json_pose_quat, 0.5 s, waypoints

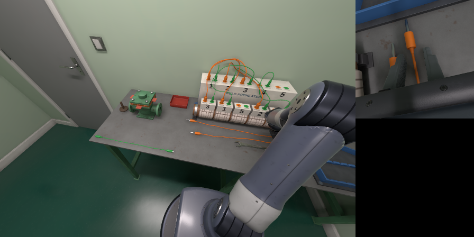R 465 -329 892, 2 -64 -77, -100 -4 1, 30. Base. Head 12 48. Camera 18 169 1453, 65 14 -74, 21 -98 0
{"arm": {"position": [0.465, -0.329, 0.892], "rotation": [0.239, 0.677, -0.652, 0.244], "gripper": 0.030}, "base": [0.000, 0.000, 0.000], "head": [0.209, 0.838]}

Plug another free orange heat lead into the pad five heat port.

{"arm": {"position": [0.471, -0.352, 0.881], "rotation": [0.240, 0.669, -0.660, 0.243], "gripper": 0.027}}
